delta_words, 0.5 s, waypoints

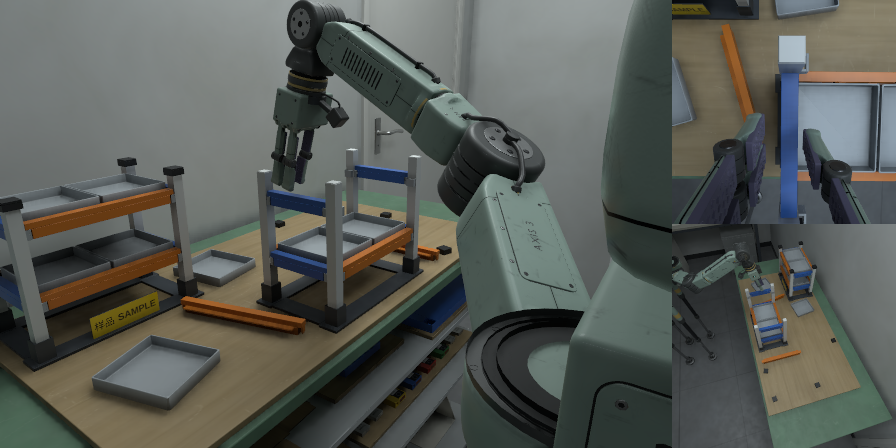R -79 181 828, -21 97 15, 60 1 80, 30. Base. Camera 461, 0 31 95, 100 1 0

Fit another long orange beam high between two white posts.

R left 90 down 10 near 40 tipaway 0 open 27
